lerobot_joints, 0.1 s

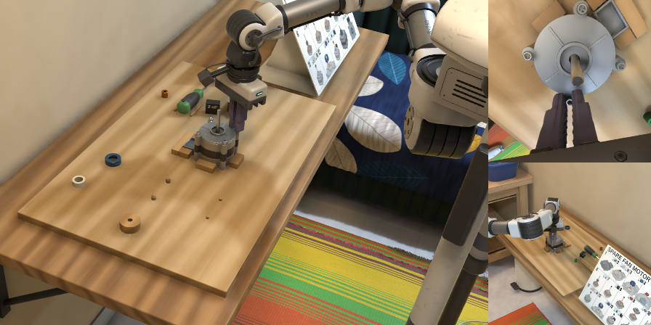R joints 57 109 -94 122 -76 77 164, 650 31 99, 0 0 -100, 98 -19 0, 8. Torso joints 621. Base. Camera -33 1008 898, 44 -66 -60, -79 -61 9
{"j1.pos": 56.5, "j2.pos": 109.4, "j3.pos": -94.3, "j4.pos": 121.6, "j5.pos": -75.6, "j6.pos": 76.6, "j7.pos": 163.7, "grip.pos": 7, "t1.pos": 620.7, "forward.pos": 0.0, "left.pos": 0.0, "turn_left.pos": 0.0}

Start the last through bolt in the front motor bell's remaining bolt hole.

{"j1.pos": 56.6, "j2.pos": 109.4, "j3.pos": -94.2, "j4.pos": 121.7, "j5.pos": -75.5, "j6.pos": 76.7, "j7.pos": 163.4, "grip.pos": 21, "t1.pos": 620.8, "forward.pos": 0.1, "left.pos": 0.0, "turn_left.pos": 0.0}
